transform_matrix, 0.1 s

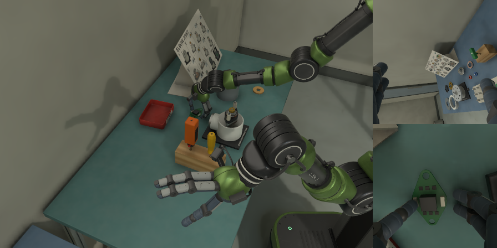R 648 -409 841, 7 -5 -100, -77 63 -9, 50, tips 0 -34 146, 12 33 146, -12 34 146. L 717 391 1312, 92 25 -32, -31 -8 -95, 126, tips 0 75 145, 12 -74 147, -12 -74 147. Base. Camera 698 749 1888, 0 -72 -70, -100 -1 0
right matrix: -0.632 -0.772 0.068 0.648 -0.775 0.630 -0.051 -0.409 -0.003 -0.085 -0.996 0.841; gripper: 0.050; thumb: 0.000 -0.034 0.146; index: 0.012 0.033 0.146; middle: -0.012 0.034 0.146
left matrix: 0.259 -0.305 0.916 0.717 -0.966 -0.083 0.245 0.391 0.001 -0.949 -0.316 1.312; gripper: 0.126; thumb: 0.000 0.075 0.145; index: 0.012 -0.074 0.147; middle: -0.012 -0.074 0.147
base: 0.000 0.000 0.000

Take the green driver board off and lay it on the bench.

right matrix: -0.632 -0.772 0.069 0.648 -0.775 0.630 -0.051 -0.410 -0.004 -0.086 -0.996 0.859; gripper: 0.049; thumb: 0.000 -0.033 0.146; index: 0.012 0.032 0.146; middle: -0.012 0.033 0.146
left matrix: 0.259 -0.306 0.916 0.717 -0.966 -0.082 0.245 0.391 0.000 -0.948 -0.317 1.312
